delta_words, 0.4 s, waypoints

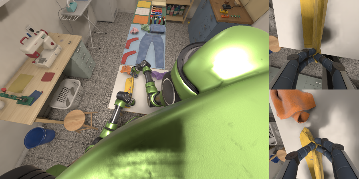R -12 861 547, -18 98 3, 97 18 -16, 0, tips 0 -4 145, 12 9 147, -12 10 146. L -58 861 217, -18 98 2, 97 19 -15, 0, tips 0 8 145, 12 -4 146, -12 -4 146. Base. Head -34 66. Camera 1788, 0 91 41, 100 0 0

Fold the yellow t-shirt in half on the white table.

R right 22 down 24 near 4 tipaway 1 tipleft 5t500527482i500477488m500480490 L right 22 down 25 near 4 tipaway 1 tipleft 5t500474484i500520488m500520489 B500500500
